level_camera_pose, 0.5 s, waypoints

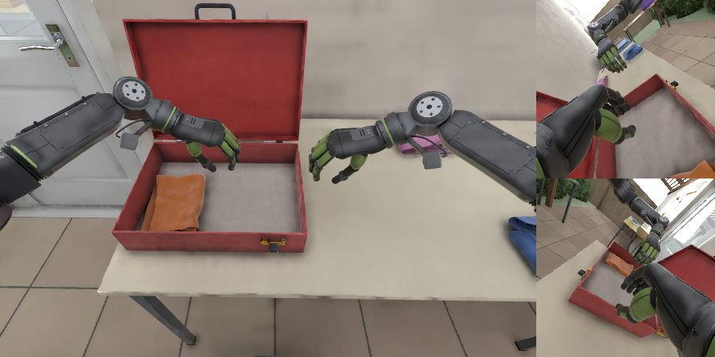R 131 424 386, -31 95 0, -95 -31 1, 30, tips 15 24 124, 21 70 125, 4 70 125, -12 70 122, -28 71 109. L -108 428 424, 26 97 -1, -97 26 2, 30, tips 15 -25 124, 21 -70 125, 4 -69 125, -13 -70 122, -28 -72 109. Base. Head 0 48. Camera 614, 0 74 67, 100 0 0
R533606346469595500405469501030t500500500i500500500m500500500r500500500l500500500 L473607356526597499403526502030t500500500i500500500m500500500r500500500l500500500 B500500500 E500500

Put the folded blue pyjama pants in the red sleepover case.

R533606347469595500405469501030r500499500 B492365500
